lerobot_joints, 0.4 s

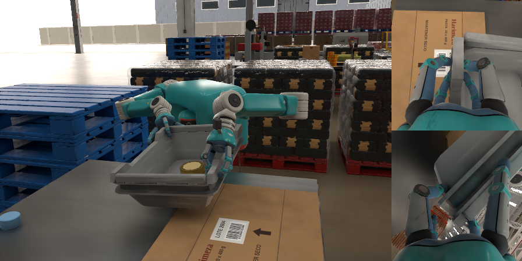R joints 88 0 -64 93 36 -45 60, 332 310 1080, 24 90 -35, 28 28 92, 29, tips 0 -32 122, 85 0 118, 0 11 120, -75 0 122. L joints 124 126 -115 103 -110 68 4, 380 710 1085, 48 46 -75, 87 -12 48, 10, tips 0 16 120, 19 0 123, 0 -8 120, -22 0 120. Torso joints 414. Camera 833 1444 1446, -46 -85 -27, -88 48 -2
{"right_j1.pos": 87.8, "right_j2.pos": -0.2, "right_j3.pos": -64.1, "right_j4.pos": 93.2, "right_j5.pos": 35.8, "right_j6.pos": -45.2, "right_j7.pos": 60.1, "right_grip.pos": 23, "right_thumb_x.pos": 0.0, "right_thumb_y.pos": -31.8, "right_thumb_z.pos": 122.2, "right_index_x.pos": 84.7, "right_index_y.pos": 0.0, "right_index_z.pos": 117.7, "right_middle_x.pos": 0.0, "right_middle_y.pos": 10.6, "right_middle_z.pos": 119.5, "right_ring_x.pos": -75.0, "right_ring_y.pos": 0.0, "right_ring_z.pos": 121.9, "left_j1.pos": 123.6, "left_j2.pos": 125.7, "left_j3.pos": -115.2, "left_j4.pos": 103.5, "left_j5.pos": -110.3, "left_j6.pos": 67.7, "left_j7.pos": 4.0, "left_grip.pos": 8, "left_thumb_x.pos": 0.0, "left_thumb_y.pos": 15.8, "left_thumb_z.pos": 120.3, "left_index_x.pos": 19.4, "left_index_y.pos": 0.0, "left_index_z.pos": 122.9, "left_middle_x.pos": 0.0, "left_middle_y.pos": -7.7, "left_middle_z.pos": 120.4, "left_ring_x.pos": -21.7, "left_ring_y.pos": 0.0, "left_ring_z.pos": 120.2, "t1.pos": 414.2}

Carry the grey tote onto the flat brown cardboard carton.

{"right_j1.pos": 84.7, "right_j2.pos": -2.6, "right_j3.pos": -65.7, "right_j4.pos": 93.0, "right_j5.pos": 29.6, "right_j6.pos": -45.0, "right_j7.pos": 61.9, "right_grip.pos": 11, "right_thumb_x.pos": 0.0, "right_thumb_y.pos": -2.2, "right_thumb_z.pos": 107.5, "right_index_x.pos": 85.0, "right_index_y.pos": 0.0, "right_index_z.pos": 117.8, "right_middle_x.pos": 0.0, "right_middle_y.pos": -1.4, "right_middle_z.pos": 113.6, "right_ring_x.pos": -75.1, "right_ring_y.pos": 0.0, "right_ring_z.pos": 121.8, "left_j1.pos": 122.5, "left_j2.pos": 128.0, "left_j3.pos": -116.7, "left_j4.pos": 104.7, "left_j5.pos": -111.9, "left_j6.pos": 65.2, "left_j7.pos": 3.0, "left_grip.pos": 0, "left_thumb_x.pos": 1.0, "left_thumb_y.pos": 2.8, "left_thumb_z.pos": 113.3, "left_index_x.pos": -17.7, "left_index_y.pos": -1.0, "left_index_z.pos": 92.9, "left_middle_x.pos": 4.0, "left_middle_y.pos": 18.3, "left_middle_z.pos": 97.4, "left_ring_x.pos": 0.3, "left_ring_y.pos": -1.0, "left_ring_z.pos": 110.2, "t1.pos": 414.7}
